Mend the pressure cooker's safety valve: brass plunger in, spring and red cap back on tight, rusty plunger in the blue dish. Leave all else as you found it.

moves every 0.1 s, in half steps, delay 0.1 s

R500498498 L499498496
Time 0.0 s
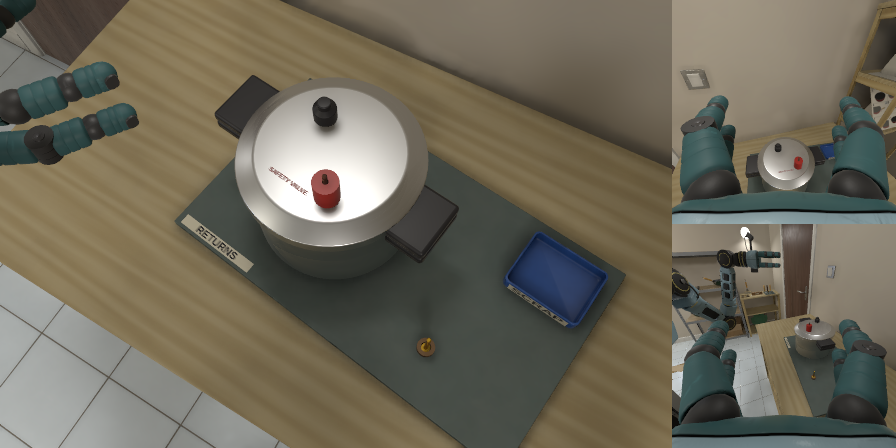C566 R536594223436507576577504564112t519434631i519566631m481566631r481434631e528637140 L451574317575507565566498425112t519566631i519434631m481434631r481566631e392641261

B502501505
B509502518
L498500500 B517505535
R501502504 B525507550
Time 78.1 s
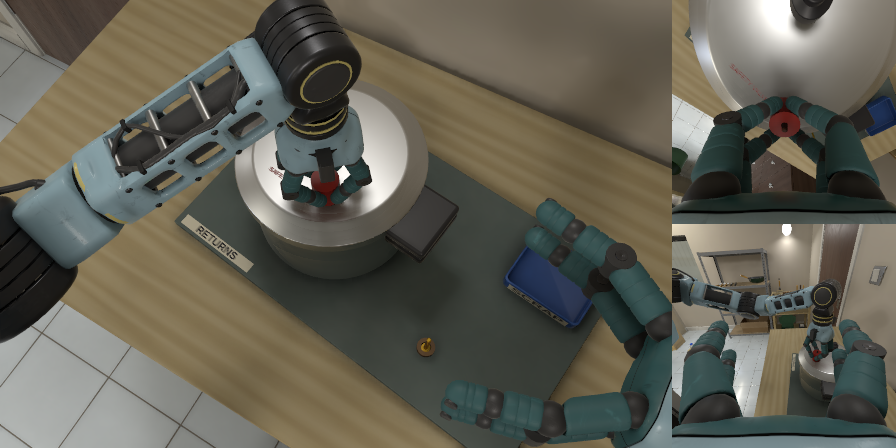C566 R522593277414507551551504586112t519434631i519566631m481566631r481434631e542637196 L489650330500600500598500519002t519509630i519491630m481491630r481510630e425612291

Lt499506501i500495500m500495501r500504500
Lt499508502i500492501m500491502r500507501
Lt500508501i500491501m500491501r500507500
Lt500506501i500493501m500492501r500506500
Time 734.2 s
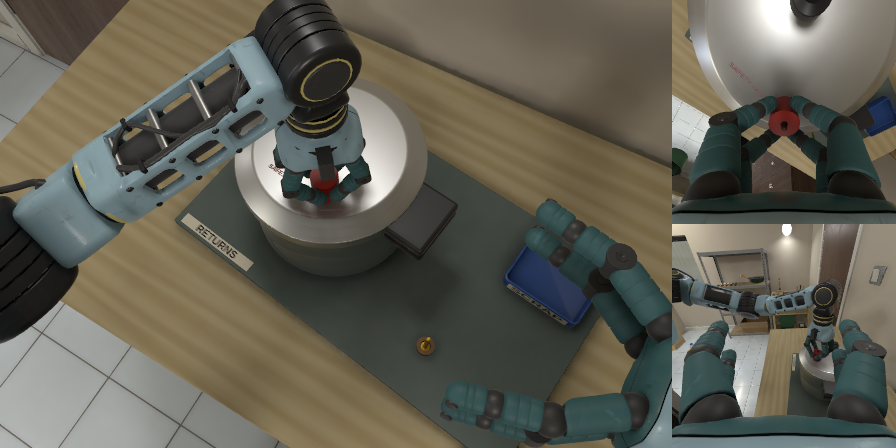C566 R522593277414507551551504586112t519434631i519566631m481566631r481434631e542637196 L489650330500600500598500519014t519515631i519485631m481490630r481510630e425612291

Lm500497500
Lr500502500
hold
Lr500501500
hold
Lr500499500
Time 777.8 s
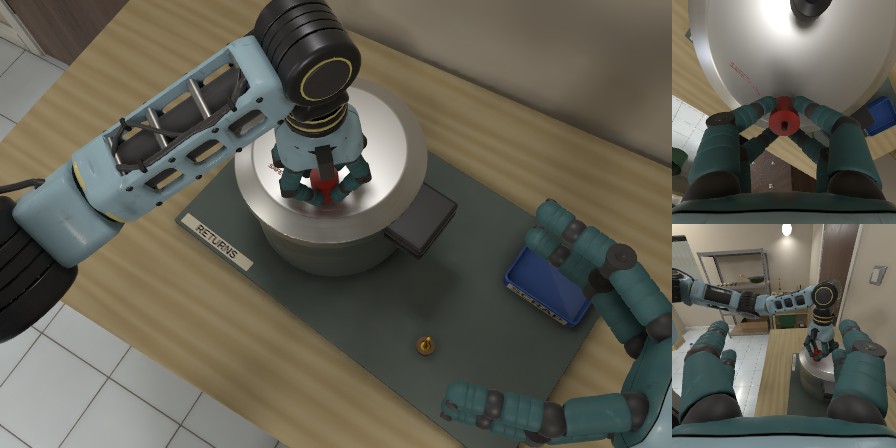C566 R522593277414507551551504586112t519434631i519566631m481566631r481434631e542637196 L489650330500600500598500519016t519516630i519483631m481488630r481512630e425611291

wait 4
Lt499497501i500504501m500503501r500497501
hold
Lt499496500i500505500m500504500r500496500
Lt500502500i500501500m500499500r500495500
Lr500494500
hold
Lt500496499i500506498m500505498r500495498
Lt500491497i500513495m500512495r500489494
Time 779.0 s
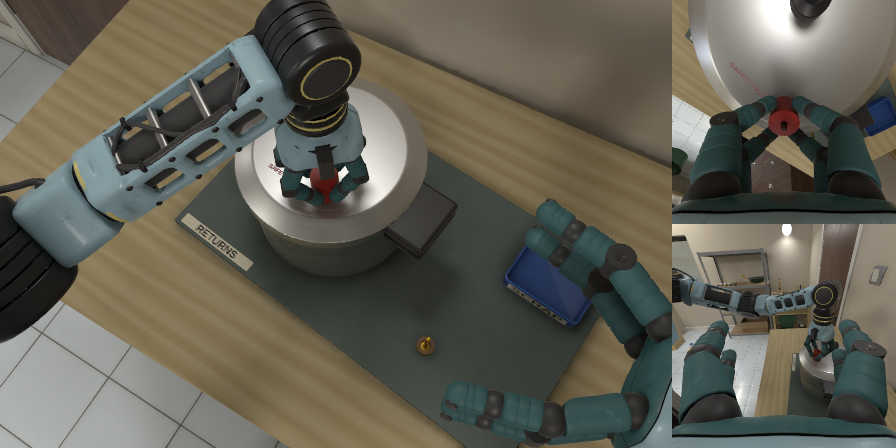C566 R522593277414507551551504586112t519434631i519566631m481566631r481434631e542637196 L489650330500600500598500519014t519515631i519485632m481488631r481509632e425611291

Lt500488496i500519492m500518492r500483491
Lt500492497i500515494m500512495r500488494
Lm500509496
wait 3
Lt500495498i500511496m500506498r500492496
Lt500498499i500504499m500502499r500497499
Lt500501500i500499500m500499500r500501500
Lt500503500i500497500m500497500r500503500
Lt500505500i500495500m500495500r500505500
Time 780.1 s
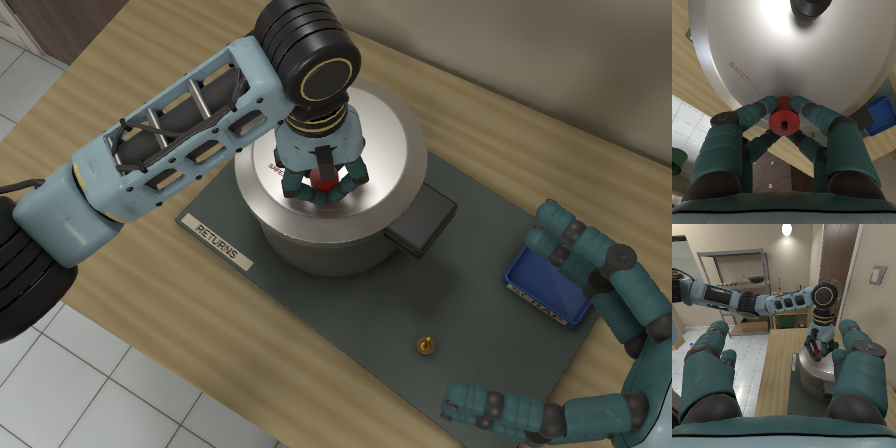C566 R522593277414507551551504586112t519434631i519566631m481566631r481434631e542637196 L489650330500600500598500519013t519514631i519485632m481491630r481509631e425612291

Lt500506500i500495499m500491500r500511499
Lt499504500m500490500r500511499
Lt499500501i500499500m500494501r500510500
Lt500498500i500501500r500503500
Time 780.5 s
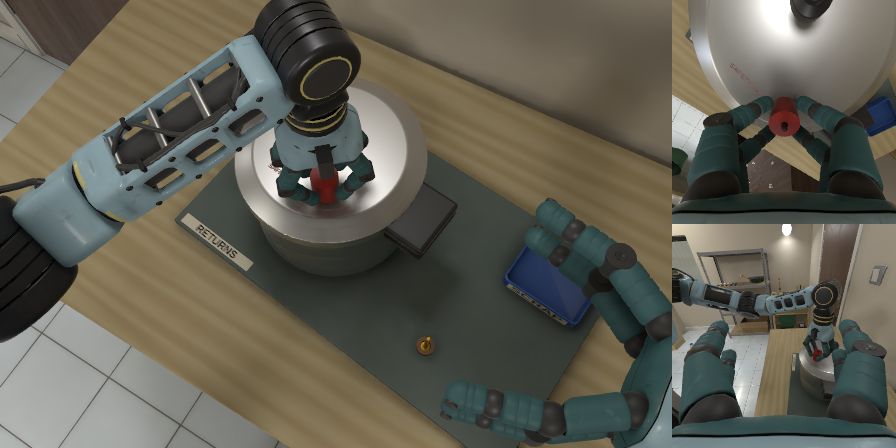C566 R522593277414507551551504586112t519434631i519566631m481566631r481434631e542637196 L489650331500600500598500519022t519520631i519481631m481482630r481519630e425611291

Lm500500501r500499500
Lt500499500m500501500r500498500
hold
Lt500495500i500505500m500505500r500496501
Lm500505500
Lt500495500i500505500m500505500r500496500
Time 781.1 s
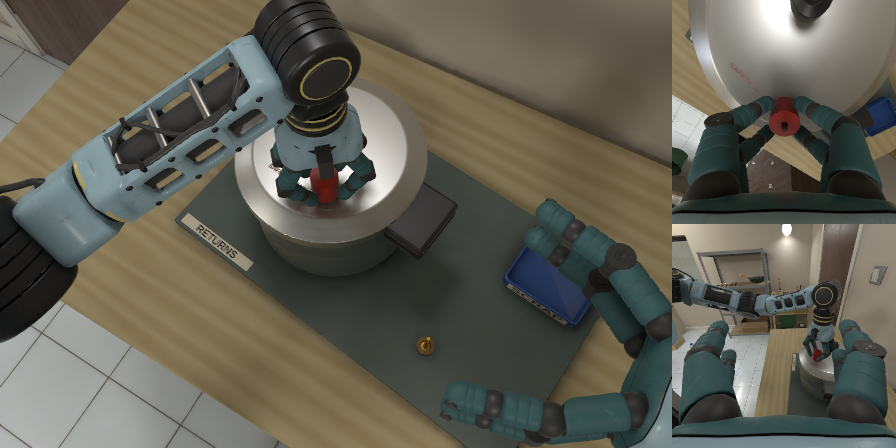C566 R522593277414507551551504586112t519434631i519566631m481566631r481434631e542637196 L489650330500600500598500519015t519515631i519484631m481484631r481517631e425612291

Lt499500500i500505500m500505500r500495500
Lt500501500i500501500m500505500r500495500
Lm500505500r500495500
Lt500497499i500505498m500503499r500497499
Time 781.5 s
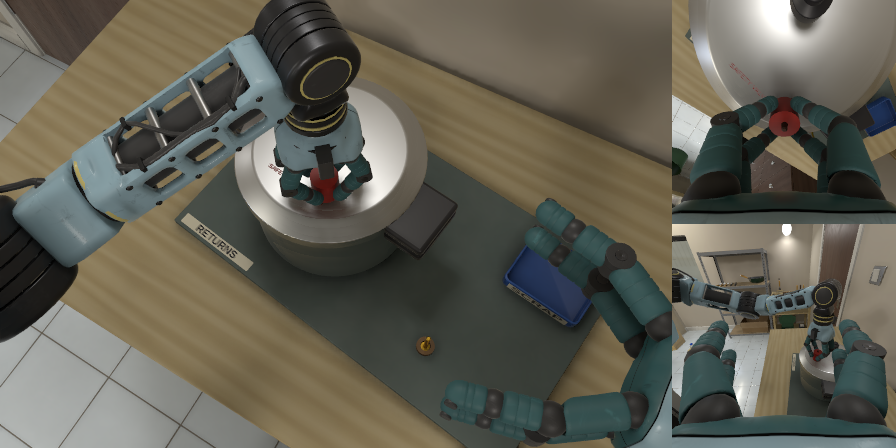C566 R522593277414507551551504586112t519434631i519566631m481566631r481434631e542637196 L489650330500600500598500519013t519515631i519486632m481489632r481512632e425612291

Lt500492497i500512495m500508496r500492496
Lt500490496i500515494m500512494r500489494
hold
Lm500510495r500491496
Lr500492497
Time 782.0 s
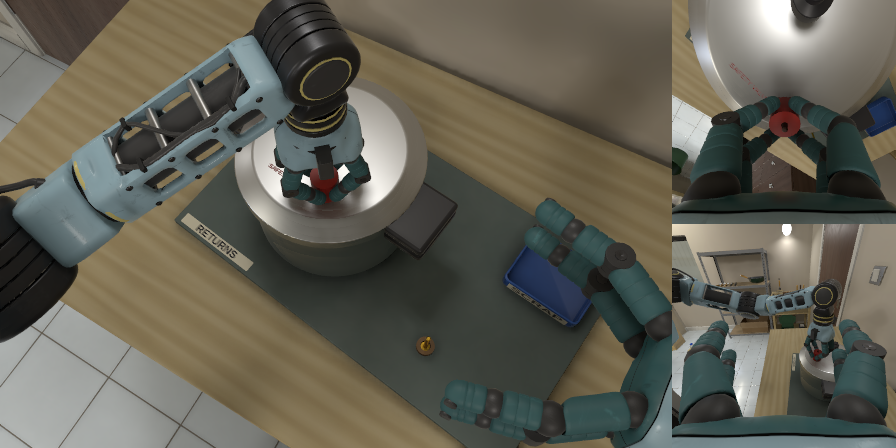C566 R522593277414507551551504586112t519434631i519566631m481566631r481434631e542637196 L489650330500600500598500519007t519512630i519489631m481491630r481510630e425612291

hold
hold
hold
Lt499495498i500509496m500507497r500494497
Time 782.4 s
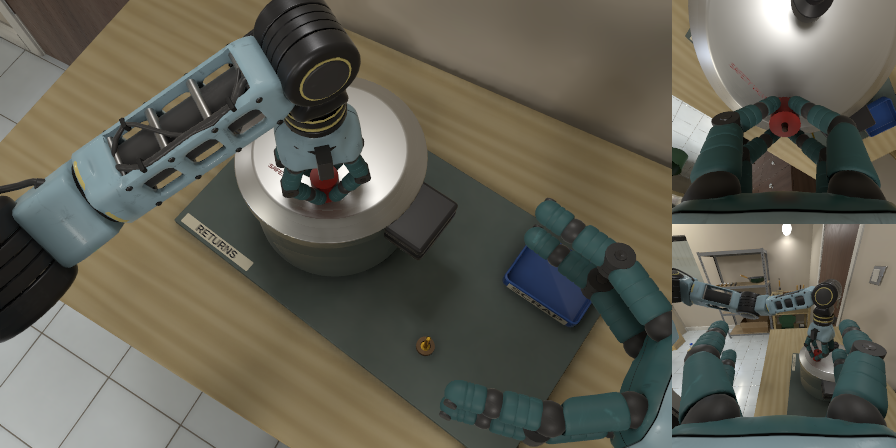C566 R522593277414507551551504586112t519434631i519566631m481566631r481434631e542637196 L489650330500600500598500519007t519512630i519489631m481491630r481510630e425612291

Lt500498499i500503499m500502499r500498499
Lt500501500i500499500m500499500r500501500
Lt500503500i500497500m500497500r500503500
Lt500504500i500496500m500496500r500504500
hold
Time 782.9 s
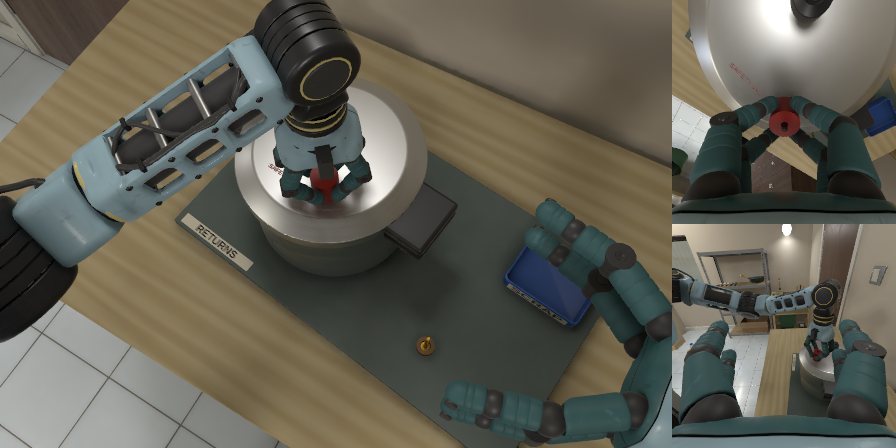C566 R522593277414507551551504586112t519434631i519566631m481566631r481434631e542637196 L489650330500600500598500519013t519515630i519485631m481488630r481512630e425612291

hold
Lt500499500
Lt500500501i500499500m500497500r500502500
Lt500501501i500499500m500496501r500503501
Li500499500
hold
Lt499495500i500505500m500505500r500496500
hold
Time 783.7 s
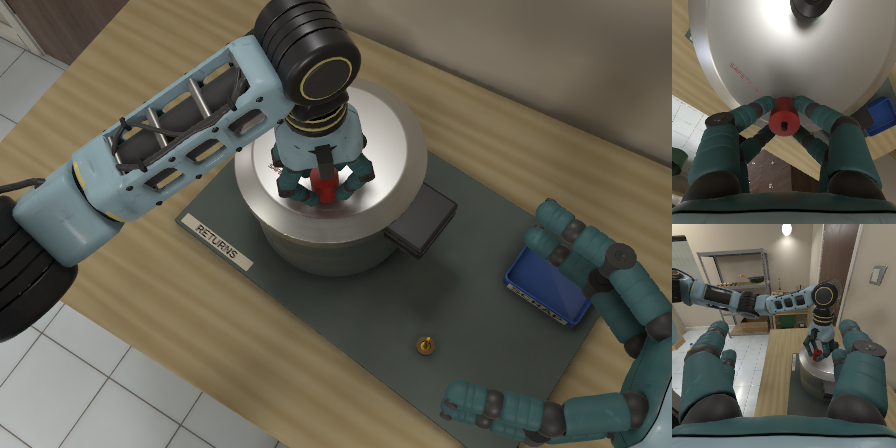C566 R522593277414507551551504586112t519434631i519566631m481566631r481434631e542637196 L489650330500600500598500519018t519517631i519483631m481483631r481517631e425612291

Lt500495500i500505500m500506500r500495500
Lt500500499i500501500m500505500r500496500
Lm500505500r500496500
Lm500500499r500495500
Li500500499r500495500
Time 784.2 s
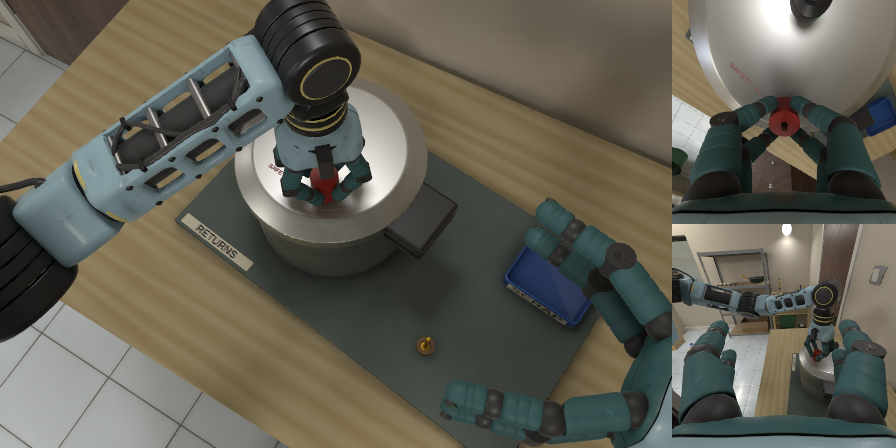C566 R522593277414507551551504586112t519434631i519566631m481566631r481434631e542637196 L489650330500600500598500519013t519515631i519486632m481489631r481511632e425612291

Lt500501500r500494499
Lr500493500
Lt500497499i500508498m500507498r500493497
Lt500492497i500514495m500513495r500487493
Li500514495m500513495
Lm500510496
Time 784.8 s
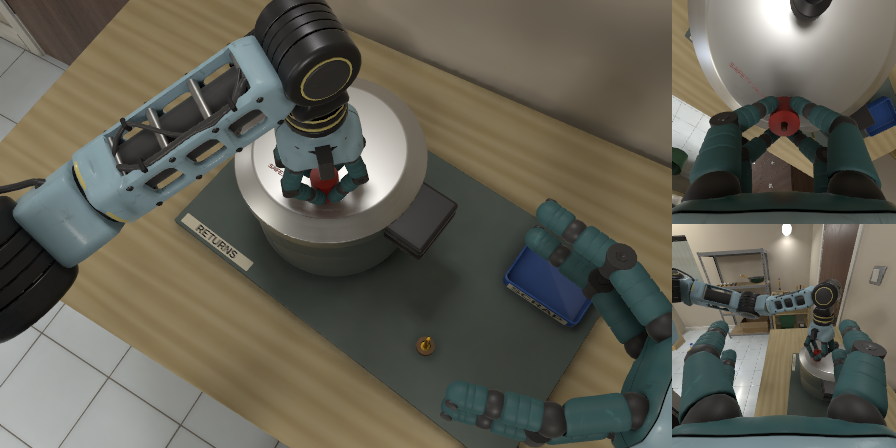C566 R522593277414507551551504586112t519434631i519566631m481566631r481434631e542637196 L489650330500600500598500519011t519514630i519486631m481491630r481509631e425612291

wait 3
Lt500496498i500509496m500507497r500491496
Lt500499500i500503499m500502499r500497499
Lt500501500i500499500m500499500r500501500
Lt500503500i500497500m500497500r500503500
Lt500504500i500497500m500497500r500503500
hold
Li500498500m500498500r500502500
Lt500498500i500499500
hold
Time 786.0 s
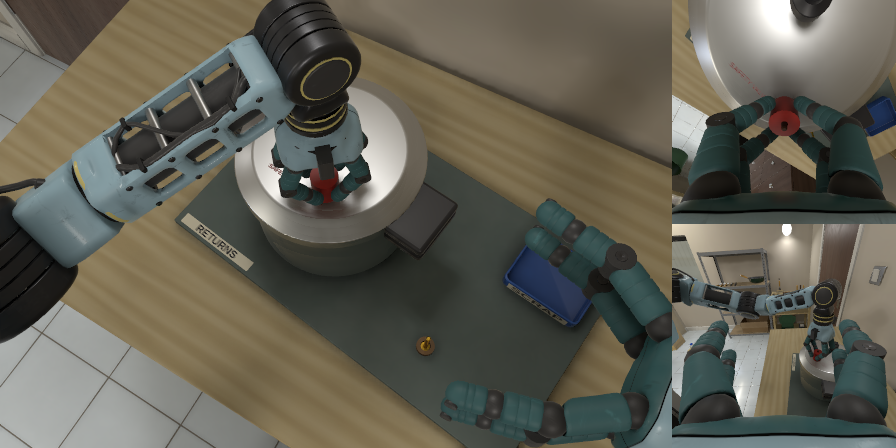C566 R522593277414507551551504586112t519434631i519566631m481566631r481434631e542637196 L489650330500600500598500519016t519515630i519483631m481487630r481512631e425611291

Lr500501499
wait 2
Lt499497501i500505500m500503501r500497500
hold
Lt500497501i500505500m500504501r500497501
Lt500502500i500500499m500500499r500496500
Lm500500499r500495500
Lr500494500
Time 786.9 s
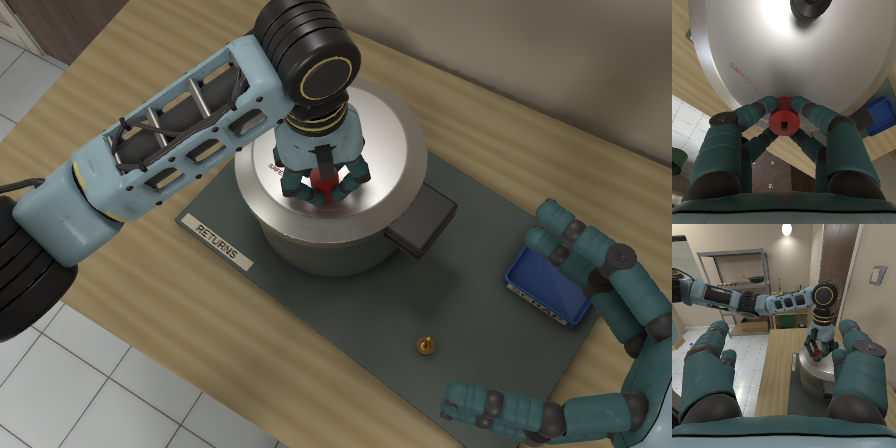C566 R522593277414507551551504586112t519434631i519566631m481566631r481434631e542637196 L489650330500600500598500519015t519516631i519485631m481488631r481509632e425611291

Lt500499500i500501500m500501500r500498499
Lt500494498i500508498m500508497r500492496
Lt500490496i500515494m500514494r500486492
Lt500490496i500516493m500515493r500485492
Lt500493498i500512496m500510496r500488495
Li500511496r500489495
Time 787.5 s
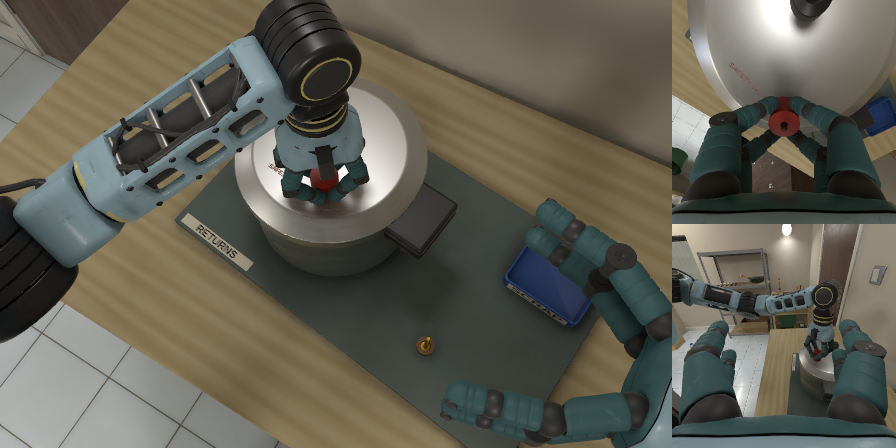C566 R522593277414507551551504586112t519434631i519566631m481566631r481434631e542637196 L489650330500600500598500519011t519513630i519486631m481490630r481509631e425612291

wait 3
Lt500496498i500509497m500507497r500492496
Lt500499499i500503499m500502499r500497499
Lt500501500i500499500m500499500r500501500
Lt500503500i500497500m500497500r500503500
Lt500504500i500496500m500496500r500504500
hold
Lm500497500r500503500
Lt500499500i500501500
Lt500499500i500501500m500499500
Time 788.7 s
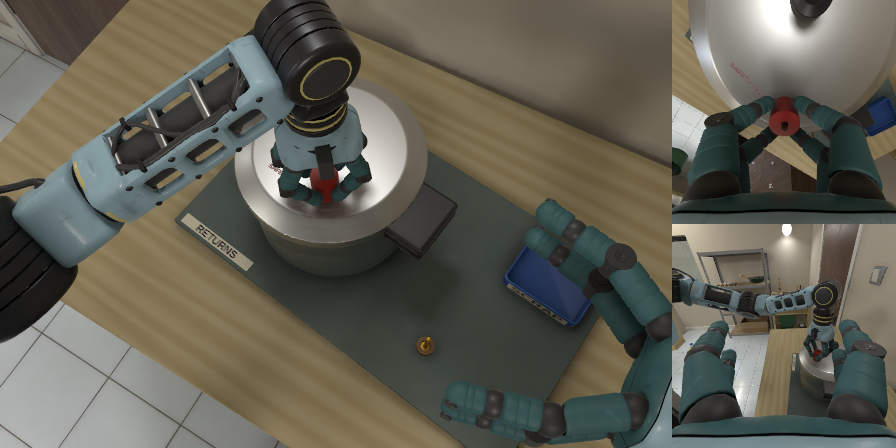C566 R522593277414507551551504586112t519434631i519566631m481566631r481434631e542637196 L489650330500600500598500519016t519516630i519483631m481486630r481513630e425611291

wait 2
Lr500501499
Lt499497501i500504500m500503501r500496500
hold
Lt499496500i500505500m500504500
Lt500500499i500499500m500505500r500495500
Lt500501500i500499500m500501500r500495500
Lr500494500
Lt500498499i500505498m500504498r500496498
Lt500493497i500512496m500511495r500490495
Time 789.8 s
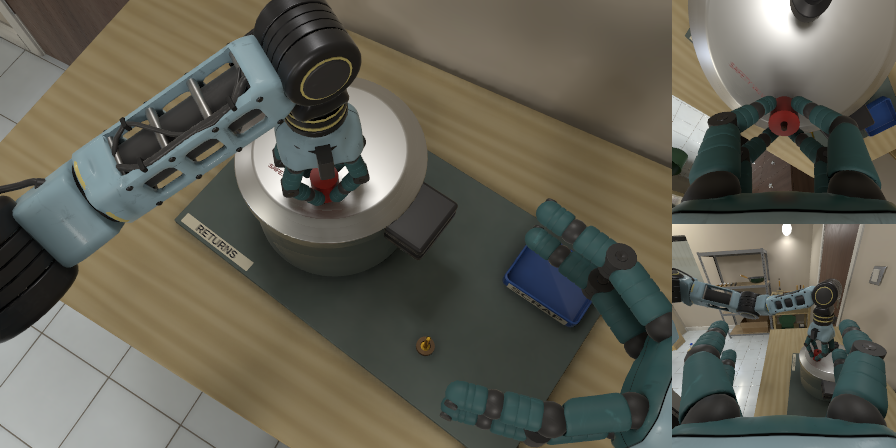C566 R522593277414507551551504586112t519434631i519566631m481566631r481434631e542637196 L489650330500600500598500519014t519515631i519485631m481489631r481509632e425611291

Lt500489495i500518493m500517492r500484491
Lt500491496i500515493m500515493r500485492
Lt500493498i500511496m500511496r500489495
Lm500510496
Li500511496
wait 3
Lt500495498i500509496m500508496r500492496
Lt500498500i500503499m500503499r500497499
Lt500501500i500499500m500499500r500501500
Lt500503500i500497500m500497500r500503500
Lt500505500i500496500m500496500r500504500
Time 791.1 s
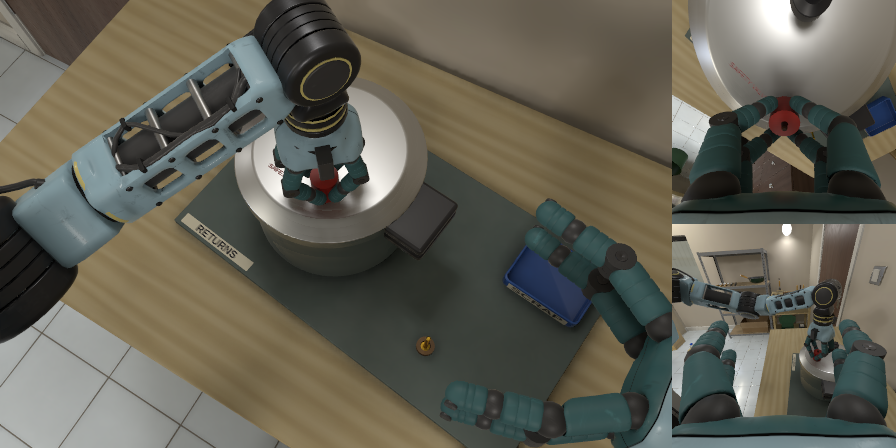C566 R522593277414507551551504586112t519434631i519566631m481566631r481434631e542637196 L489650330500600500598500519013t519514631i519485631m481490631r481509631e425612291

hold
Lm500497500r500503500
Lt500499500i500500499
Li500501500r500502500
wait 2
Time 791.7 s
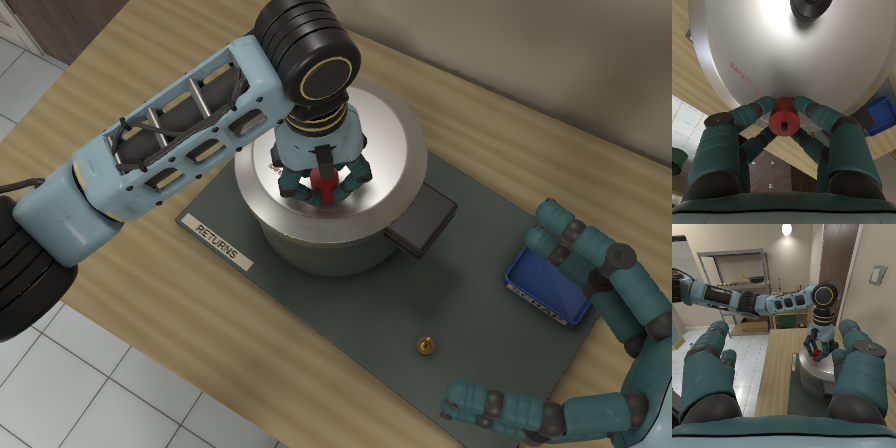C566 R522593277414507551551504586112t519434631i519566631m481566631r481434631e542637196 L489650330500600500598500519015t519516631i519484631m481487631r481513631e425611291

Lr500500499
Lt499496500i500505500m500504500r500495500
hold
Lt499496500i500505500m500504500
Lt500501500i500499500m500502500r500495500
Lm500499500r500494500
Lt500499500i500502499m500501500r500495499
Lt500494498i500510497m500508497r500493496
Lt500491496i500515494m500514494r500488493
Li500515494
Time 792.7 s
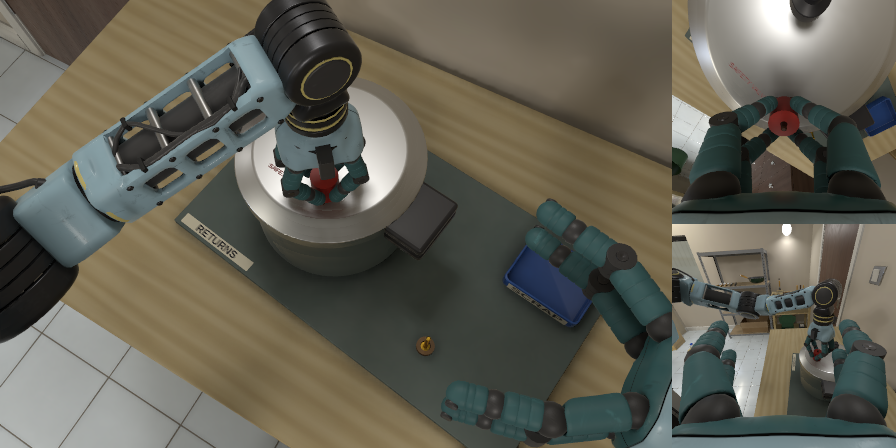C566 R522593277414507551551504586112t519434631i519566631m481566631r481434631e542637196 L489650330500600500598500519009t519513630i519487631m481491631r481508631e425612291

Lt500493497m500511495
hold
hold
Lr500489495
Lt500495499i500509497m500508497r500492497
Lt500498500i500503499m500503499r500497499
Lt500501500i500499500m500499500r500501500
Lt500503500i500497500m500497500r500503500
Lt500504500i500496500m500496500r500504500
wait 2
Lt500499499r500501499
